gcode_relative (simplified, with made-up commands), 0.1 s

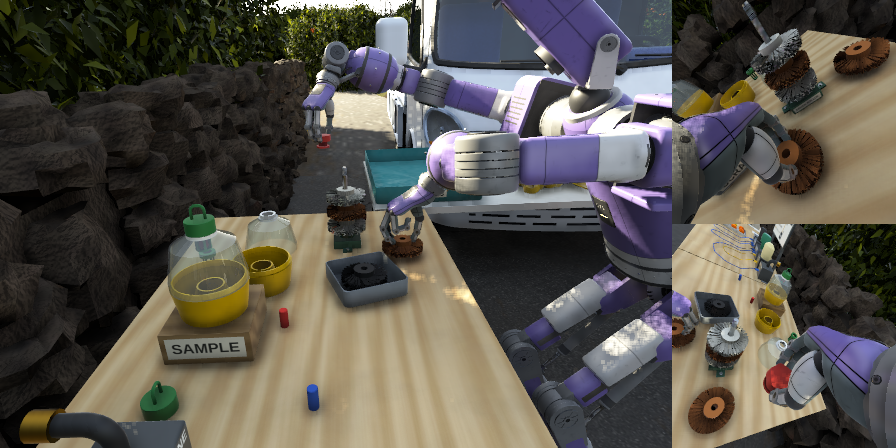R 646 -324 258, 0 0 -100, 60 80 0, 37, tips 16 19 124, 25 71 126, 7 71 125, -10 43 56. L 464 -90 43, 0 -1 -100, -100 3 0, 35, tips 15 -22 124, 24 -72 125, 6 -71 125, -10 -40 63. Base. Camera 651 820 466, -3 -92 -38, -100 5 -5

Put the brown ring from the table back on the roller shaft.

T1 G91 G1 X0.0 Y0.0 Z0.0 A0.0 B0.0 C0.0 S21.9
T2 G91 G1 X0.0 Y0.0 Z0.0 A0.0 B0.0 C0.0 S20.2
T2 M100 (thumb) 0.0 -2.1 -0.5
T2 M100 (index) -0.5 3.4 -0.5
T2 M100 (middle) 0.0 3.4 -1.4
T2 M100 (ring) 0.0 0.0 -1.2
